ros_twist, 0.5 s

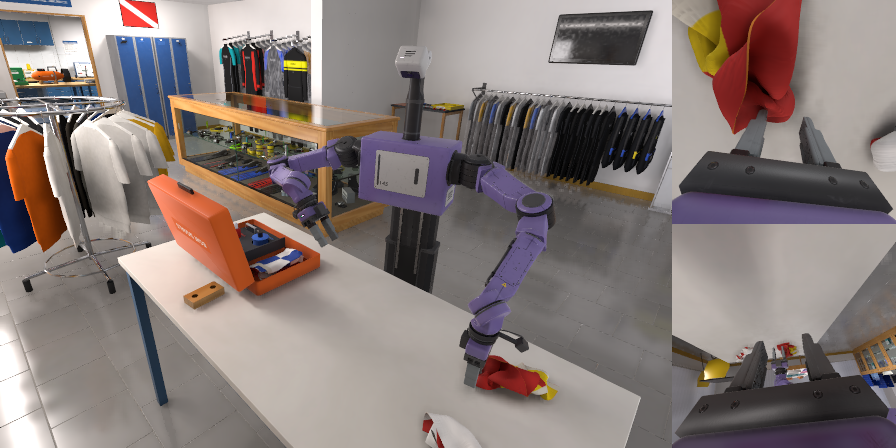R 432 -116 218, 6 64 -77, -100 9 0, 50. L 570 409 30, 0 0 -100, 100 -6 0, 46. Base. Camera 1385 456 776, -79 -45 -41, -51 86 2

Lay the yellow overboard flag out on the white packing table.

right_twist: {linear: {x: 0.000, y: 0.000, z: 0.000}, angular: {x: 0.00, y: 0.00, z: 0.00}}
right_gripper: {position: 0.050}
left_twist: {linear: {x: 0.001, y: -0.001, z: -0.024}, angular: {x: 0.00, y: 0.00, z: 0.00}}
left_gripper: {position: 0.046}
cmd_vel: {linear: {x: 0.000, y: 0.000}, angular: {z: 0.000}}
